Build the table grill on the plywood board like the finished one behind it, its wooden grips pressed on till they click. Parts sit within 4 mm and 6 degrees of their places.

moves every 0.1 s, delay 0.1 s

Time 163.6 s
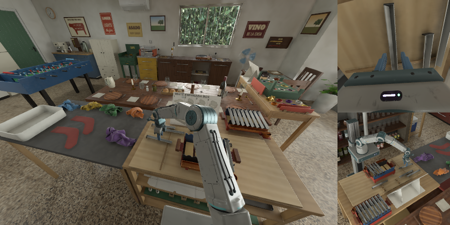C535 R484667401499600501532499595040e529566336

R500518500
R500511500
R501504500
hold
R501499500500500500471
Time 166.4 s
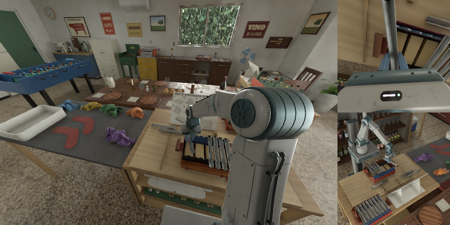C535 R534639370500600507600500506024e545530294

R541503475500517500500
R534504480500511499500
R522508487500506499500
R512511493
R504508498500501500500
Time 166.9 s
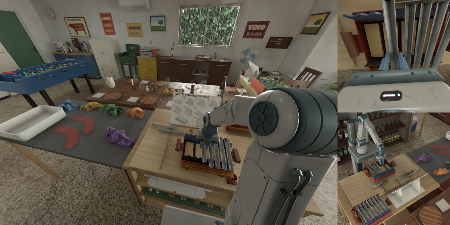C535 R553642358502600508598500478024e548527286

R501503500
hold
hold
hold
R500501500501500498500
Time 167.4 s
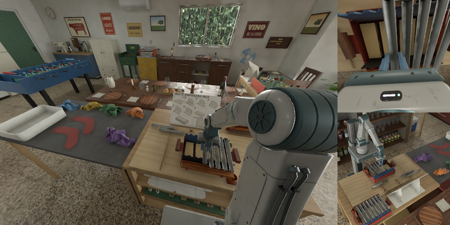C535 R554644357502600508597500478024e548527287

R500504500502500497500
R500505500502500497500
R500505500502500498500
R500505500
R500505500
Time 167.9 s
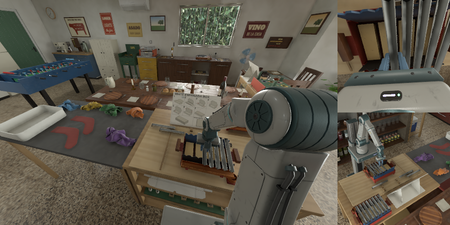C535 R554646357506599510597497477024e547527288

R501504500
R501504500
R501504499
R501503499
R500502500
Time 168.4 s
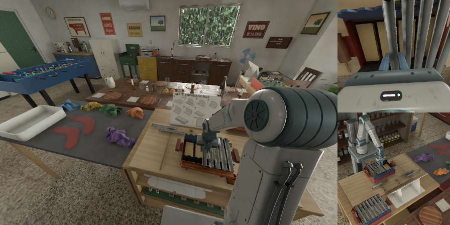C535 R555649357506599510597497477024e548528289

R500499500
hold
hold
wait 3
R499500500500500500510
R499500500500500500504
